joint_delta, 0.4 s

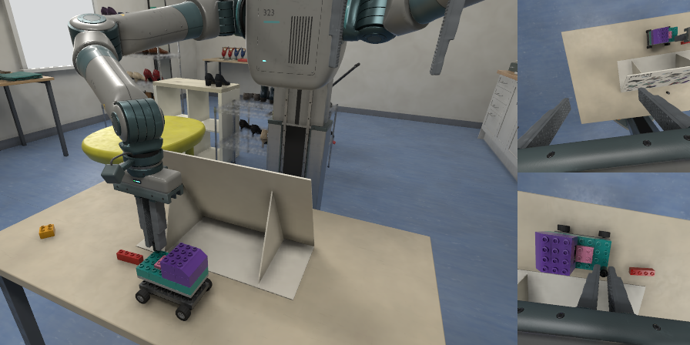R joints 81 20 -105 80 84 -71 -118, 655 -86 845, 0 0 -100, 0 -100 0, 15. L joints 114 50 -95 108 109 -99 58, 551 286 1215, 0 0 -100, 0 -100 0, 128. Torso joints 780. Base. Camera 1050 301 1249, -84 -34 -42, -39 92 3

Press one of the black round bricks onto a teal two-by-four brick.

R497499499497498502499485 B500500500
